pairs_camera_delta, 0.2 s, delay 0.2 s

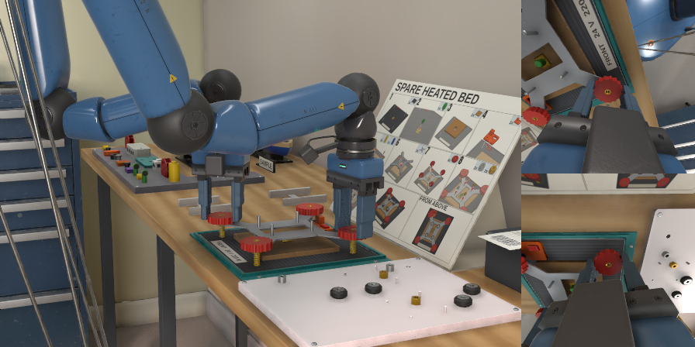R 157 91 1349, 0 98 20, 53 17 -83, 49. L -71 72 1447, 0 98 21, -97 -5 23, 49. Base. Camera 405, 0 -98 -20

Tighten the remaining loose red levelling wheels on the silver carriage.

R: position x=-1 y=+0 z=+1 rotation rx=+0.0 ry=+7.4 rz=+1.5 grip=-9 | L: position x=+0 y=+0 z=+0 rotation rx=+0.0 ry=+8.4 rz=+1.8 grip=-9 | base forward=+0 left=+0 turn_left=+0.0
